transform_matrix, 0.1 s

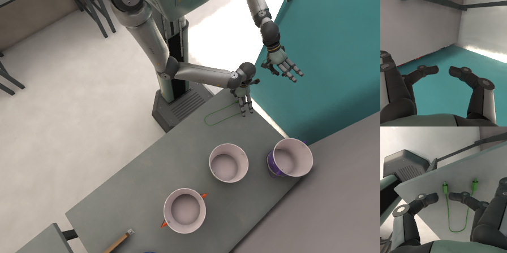R 385 80 26, 6 -2 -100, 97 -24 6, 18, tips 0 -19 129, 23 102 129, 0 17 131, -23 102 129. L 452 284 133, 63 8 -77, -78 2 -63, 18, tips 0 19 129, 23 -101 131, 0 -17 131, -23 -100 131. Base. Camera 642 -438 1029, -27 21 -94, 62 78 -1
right matrix: 0.238 0.969 0.062 0.385 0.971 -0.238 -0.020 0.080 -0.005 0.065 -0.998 0.026; gripper: 0.018; thumb: 0.000 -0.019 0.129; index: 0.023 0.102 0.129; middle: 0.000 0.017 0.131; ring: -0.023 0.102 0.129
left matrix: 0.033 -0.775 0.631 0.452 -0.997 0.021 0.077 0.284 -0.073 -0.631 -0.772 0.133; gripper: 0.018; thumb: 0.000 0.019 0.129; index: 0.023 -0.101 0.131; middle: 0.000 -0.017 0.131; ring: -0.023 -0.100 0.131
base: 0.000 0.000 0.000

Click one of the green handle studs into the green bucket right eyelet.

right matrix: 0.238 0.969 0.061 0.387 0.971 -0.237 -0.020 0.079 -0.005 0.064 -0.998 0.023; index: 0.023 0.103 0.129; middle: 0.000 0.017 0.130
left matrix: 0.033 -0.775 0.631 0.452 -0.997 0.021 0.078 0.284 -0.073 -0.632 -0.772 0.133; index: 0.023 -0.103 0.128; ring: -0.023 -0.103 0.128
